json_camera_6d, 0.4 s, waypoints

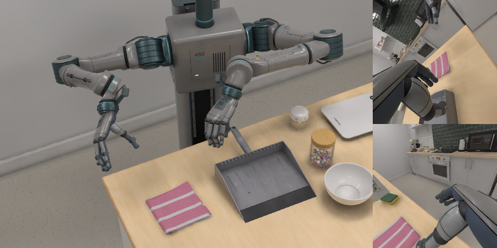R -192 94 1838, 57 81 12, -66 54 -53, 93, tips 15 -10 122, 21 103 119, 4 105 123, -13 105 119, -28 102 98. L 100 43 1934, 12 87 48, 71 -41 57, 46, tips 15 -17 122, 21 -78 123, 4 -78 123, -12 -78 119, -27 -80 107. Camera 1466, -5 -73 -68
{"right": {"position": [-0.192, 0.094, 1.838], "rotation": [0.498, -0.219, -0.839, -0.656, 0.537, -0.530], "gripper": 0.093, "thumb": [0.015, -0.010, 0.122], "index": [0.021, 0.103, 0.119], "middle": [0.004, 0.105, 0.123], "ring": [-0.013, 0.105, 0.119], "little": [-0.028, 0.102, 0.098]}, "left": {"position": [0.100, 0.043, 1.934], "rotation": [-0.695, -0.272, 0.666, 0.709, -0.414, 0.571], "gripper": 0.046, "thumb": [0.015, -0.017, 0.122], "index": [0.021, -0.078, 0.123], "middle": [0.004, -0.078, 0.123], "ring": [-0.012, -0.078, 0.119], "little": [-0.027, -0.080, 0.107]}}

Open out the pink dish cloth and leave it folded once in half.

{"right": {"position": [-0.192, 0.094, 1.838], "rotation": [0.498, -0.220, -0.839, -0.656, 0.538, -0.530], "gripper": 0.093, "thumb": [0.015, -0.011, 0.122], "index": [0.021, 0.103, 0.119], "middle": [0.004, 0.105, 0.123], "ring": [-0.013, 0.105, 0.119], "little": [-0.028, 0.101, 0.098]}, "left": {"position": [0.036, 0.112, 1.914], "rotation": [-0.951, -0.094, 0.293, 0.300, -0.502, 0.811], "gripper": 0.046, "thumb": [0.015, -0.017, 0.122], "index": [0.021, -0.078, 0.123], "middle": [0.004, -0.078, 0.123], "ring": [-0.012, -0.078, 0.119], "little": [-0.027, -0.080, 0.107]}}
